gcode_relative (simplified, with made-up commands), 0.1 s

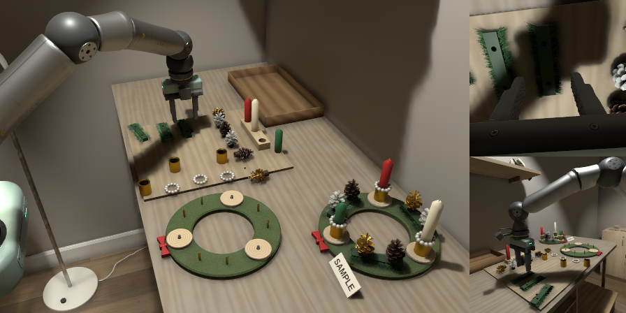R 598 329 950, 0 0 -100, 100 -2 0, 54. Camera 387 -767 1572, 26 78 -57, 94 -33 -1

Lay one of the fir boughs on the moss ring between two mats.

G91 G1 X0.4 Y1.2 Z-0.7 A0.1 B-0.1 C0.1 S53.8
